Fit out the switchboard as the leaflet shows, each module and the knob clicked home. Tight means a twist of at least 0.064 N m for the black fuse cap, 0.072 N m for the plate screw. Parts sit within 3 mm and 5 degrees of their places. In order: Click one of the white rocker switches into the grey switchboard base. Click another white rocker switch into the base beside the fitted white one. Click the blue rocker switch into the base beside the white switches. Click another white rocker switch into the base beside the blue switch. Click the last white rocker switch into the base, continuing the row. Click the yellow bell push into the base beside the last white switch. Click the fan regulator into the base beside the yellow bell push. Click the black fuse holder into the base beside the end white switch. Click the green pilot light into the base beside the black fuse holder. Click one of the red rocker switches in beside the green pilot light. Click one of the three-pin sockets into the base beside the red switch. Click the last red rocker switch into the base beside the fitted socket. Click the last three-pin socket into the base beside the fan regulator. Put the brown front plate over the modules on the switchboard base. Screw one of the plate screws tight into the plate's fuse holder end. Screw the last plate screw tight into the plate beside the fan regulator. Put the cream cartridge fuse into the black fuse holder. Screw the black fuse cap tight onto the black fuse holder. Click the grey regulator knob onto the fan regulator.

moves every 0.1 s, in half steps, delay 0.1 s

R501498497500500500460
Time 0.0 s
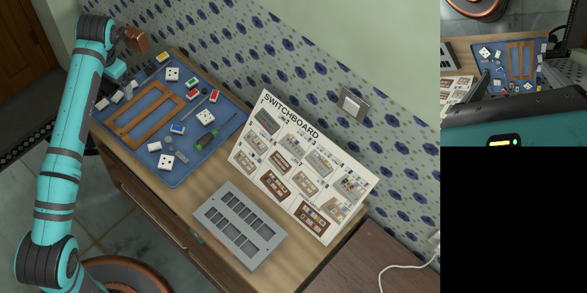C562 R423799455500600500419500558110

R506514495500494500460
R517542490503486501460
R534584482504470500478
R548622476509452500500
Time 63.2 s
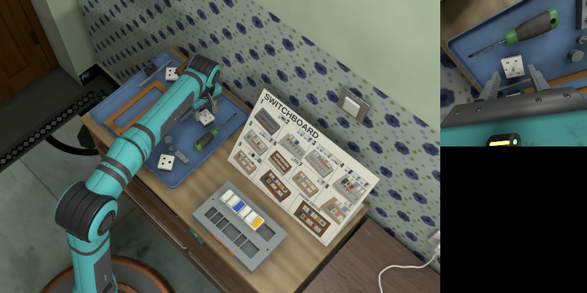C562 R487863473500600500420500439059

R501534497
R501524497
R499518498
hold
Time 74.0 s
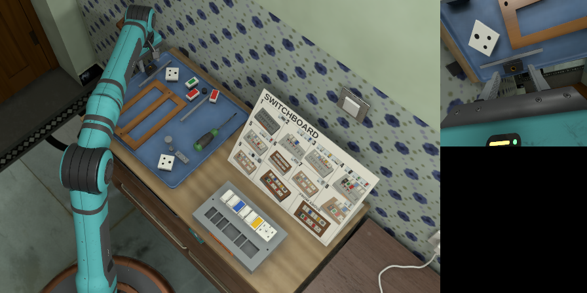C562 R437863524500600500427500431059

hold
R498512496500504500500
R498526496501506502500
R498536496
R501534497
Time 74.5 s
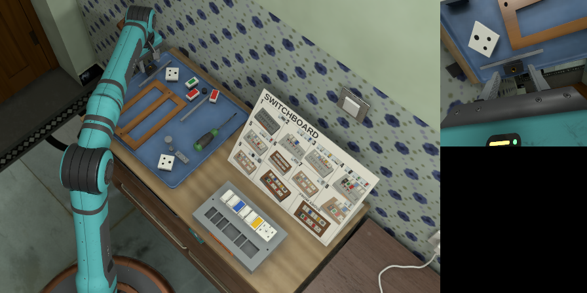C562 R437865524500600500427500432059

R501524497
R501516497
hold
R501504497500500500460
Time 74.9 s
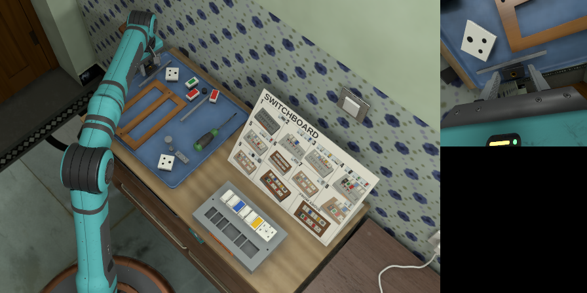C562 R437869524500600500426500433059

R501500497500500500460
R501498497500500500460
R501496497500500500490
R501492497500500500490
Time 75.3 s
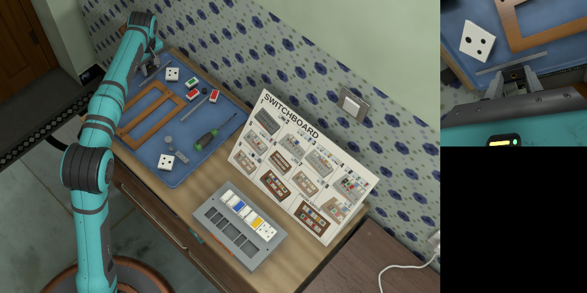C562 R437870524500600500426500433044

R501468497500500500490
R501438493
R512406468
R523392436
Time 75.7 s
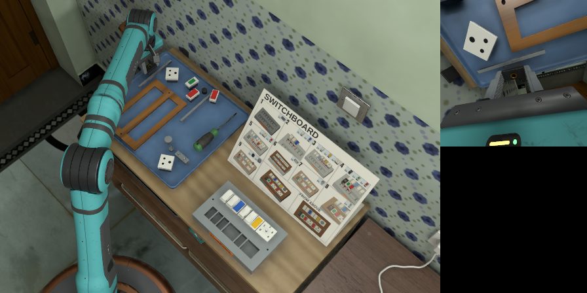C562 R437866524500600500426500433044

R543408394
R556438359500498500500
R566468337
R570486327
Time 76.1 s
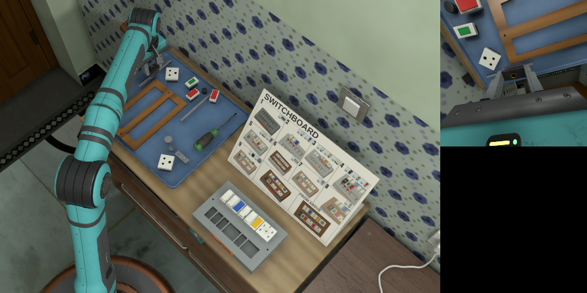C562 R442854512500600500426500433044

R571494324499498498500
R570496322
R571496324499498498500
R570498322500498500500
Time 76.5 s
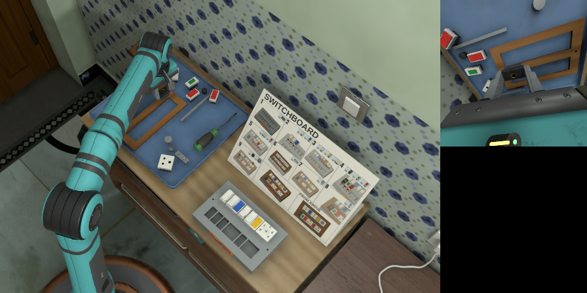C562 R453852483500600500427500432044

R570498322
R570498322500498500500
R572498321
R572498323499498498500
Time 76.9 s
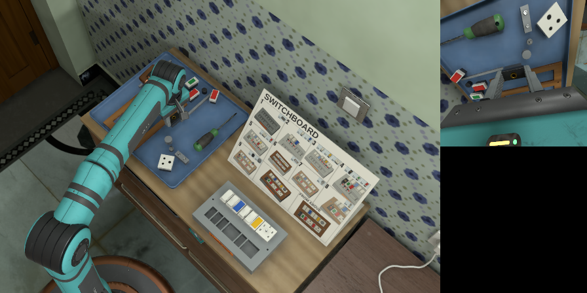C562 R462852460499600501427500431044

R572498323
R571498324497498499500
R570496322497498499500
R570496322
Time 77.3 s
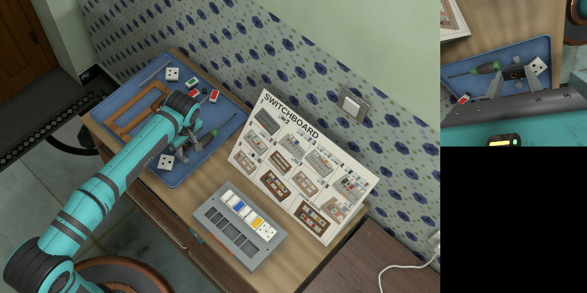C562 R474852431500600501428500431044

R570498322497498499500
R571498324499498498500
R567502335
R560506349
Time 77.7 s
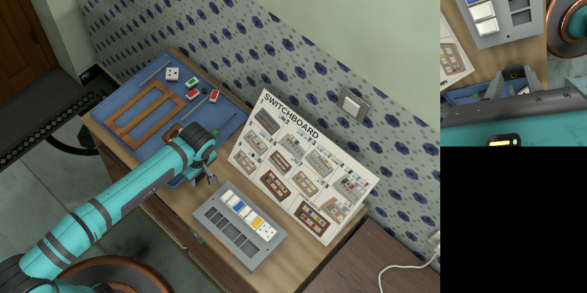C562 R483852408499600501429500430044

R548514381497498499500
R535520413
R522518448
hold
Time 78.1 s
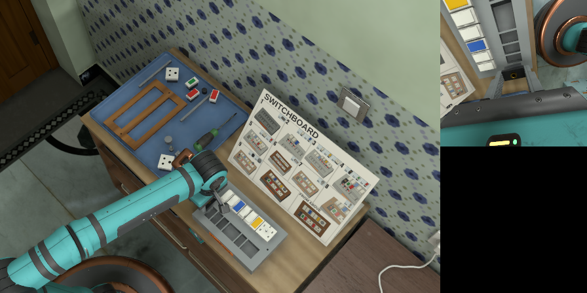C562 R491855387500600500429500429044

hold
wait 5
R497498499
R496498500
hold
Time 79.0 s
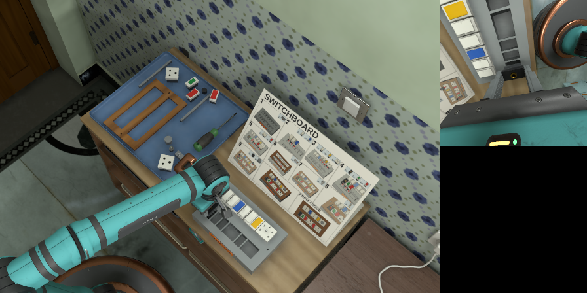C562 R492856385500600500430500429044

hold
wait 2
R500514500
R500526500
R500534500
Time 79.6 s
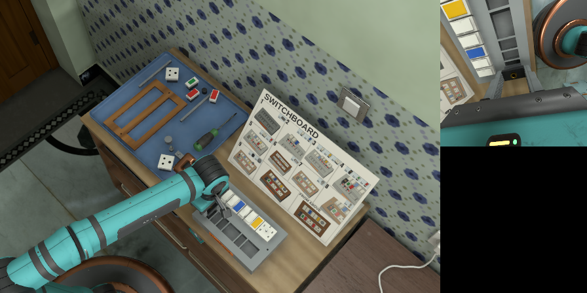C562 R492856385500600500430500429044

R499532498
R499534498
R499538498
R497544499
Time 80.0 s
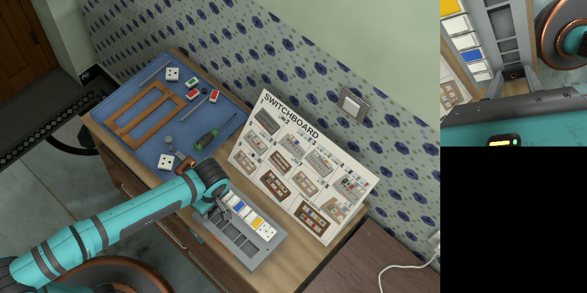C562 R492861385500600500430500429044

R497548499
R497538499
R497530499
R497510499
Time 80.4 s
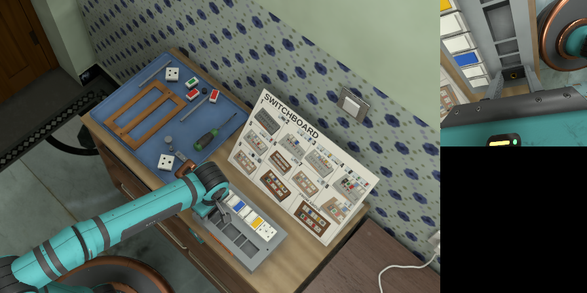C562 R492866385500600500429500429044

R497498499
R497494499
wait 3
R497494499501500502512
hold
hold
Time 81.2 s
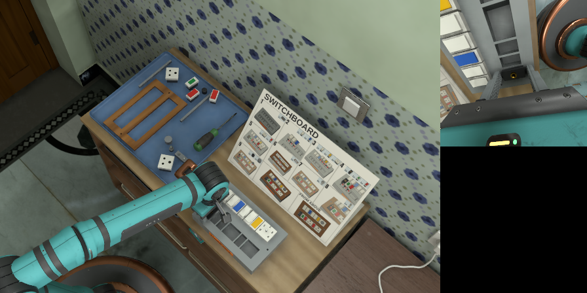C562 R492866385500600500429500429054

hold
R500494500
R498472505
R495450518
R488442560
